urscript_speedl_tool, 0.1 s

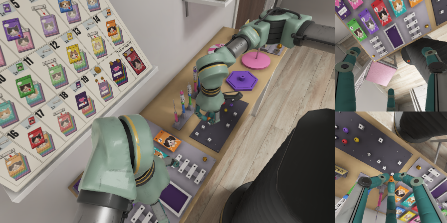R 78 577 402, 1 100 0, -56 0 -83, 11, tips 0 -13 147, 12 7 147, -12 7 146. L -91 443 109, 0 100 0, 60 0 80, 142, tips 0 82 147, 71 -41 147, -71 -41 147. Camera 699, -11 79 61, 99 14 0

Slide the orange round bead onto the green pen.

speedl(in_tool([-0.164, -0.097, -0.129, 0.00, 0.00, 0.00]), a=5) # right
rq_move(255) # right
set_thumb([0.000, 0.000, 0.000]) # right
set_index([0.000, 0.000, 0.000]) # right
set_middle([0.000, 0.000, 0.000]) # right
speedl(in_tool([0.000, 0.000, 0.000, 0.00, 0.00, 0.00]), a=5) # left
rq_move(0) # left
set_thumb([0.000, 0.000, 0.000]) # left
set_index([0.000, 0.000, 0.000]) # left
set_middle([0.000, 0.000, 0.000]) # left
